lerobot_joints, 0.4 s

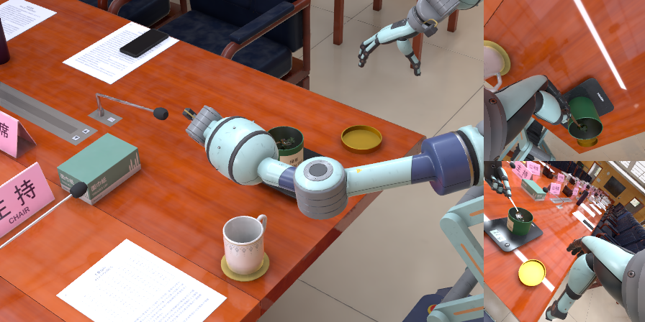R joints 100 40 -89 129 -115 82 -104, 464 -73 965, -1 0 -100, 97 26 -1, 96, tips 15 -21 117, 21 115 119, 4 116 120, -13 115 117. L joints 78 50 -77 63 115 -90 102, 596 294 881, -7 -94 -34, 11 -34 93, 0, tips 17 -41 124, 20 -52 125, 7 -45 63, -10 -44 56. Torso joints 314. Camera -331 1417 2041, 51 -59 -63, -78 -62 -5
{"right_j1.pos": 100.0, "right_j2.pos": 40.2, "right_j3.pos": -88.7, "right_j4.pos": 129.0, "right_j5.pos": -115.2, "right_j6.pos": 81.7, "right_j7.pos": -103.7, "right_grip.pos": 100, "right_thumb_x.pos": 15.3, "right_thumb_y.pos": -21.4, "right_thumb_z.pos": 117.4, "right_index_x.pos": 21.2, "right_index_y.pos": 115.1, "right_index_z.pos": 118.6, "right_middle_x.pos": 3.6, "right_middle_y.pos": 115.6, "right_middle_z.pos": 119.7, "right_ring_x.pos": -13.0, "right_ring_y.pos": 115.4, "right_ring_z.pos": 116.6, "left_j1.pos": 78.1, "left_j2.pos": 50.5, "left_j3.pos": -77.4, "left_j4.pos": 63.0, "left_j5.pos": 115.5, "left_j6.pos": -89.7, "left_j7.pos": 101.5, "left_grip.pos": 0, "left_thumb_x.pos": 17.2, "left_thumb_y.pos": -40.9, "left_thumb_z.pos": 123.7, "left_index_x.pos": 19.6, "left_index_y.pos": -52.4, "left_index_z.pos": 125.3, "left_middle_x.pos": 6.5, "left_middle_y.pos": -45.4, "left_middle_z.pos": 63.0, "left_ring_x.pos": -10.2, "left_ring_y.pos": -43.5, "left_ring_z.pos": 55.7, "t1.pos": 314.1}

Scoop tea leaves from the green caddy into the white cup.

{"right_j1.pos": 100.1, "right_j2.pos": 40.1, "right_j3.pos": -88.7, "right_j4.pos": 129.0, "right_j5.pos": -115.1, "right_j6.pos": 81.8, "right_j7.pos": -103.7, "right_grip.pos": 100, "right_thumb_x.pos": 15.0, "right_thumb_y.pos": -22.2, "right_thumb_z.pos": 117.5, "right_index_x.pos": 21.1, "right_index_y.pos": 115.5, "right_index_z.pos": 118.8, "right_middle_x.pos": 3.7, "right_middle_y.pos": 115.6, "right_middle_z.pos": 119.7, "right_ring_x.pos": -12.9, "right_ring_y.pos": 114.6, "right_ring_z.pos": 117.2, "left_j1.pos": 75.9, "left_j2.pos": 51.6, "left_j3.pos": -74.7, "left_j4.pos": 59.9, "left_j5.pos": 120.5, "left_j6.pos": -90.5, "left_j7.pos": 100.1, "left_grip.pos": 0, "left_thumb_x.pos": 21.4, "left_thumb_y.pos": -59.8, "left_thumb_z.pos": 115.6, "left_index_x.pos": 19.7, "left_index_y.pos": -34.3, "left_index_z.pos": 116.9, "left_middle_x.pos": 6.5, "left_middle_y.pos": -45.4, "left_middle_z.pos": 62.9, "left_ring_x.pos": -10.2, "left_ring_y.pos": -43.6, "left_ring_z.pos": 55.8, "t1.pos": 314.1}
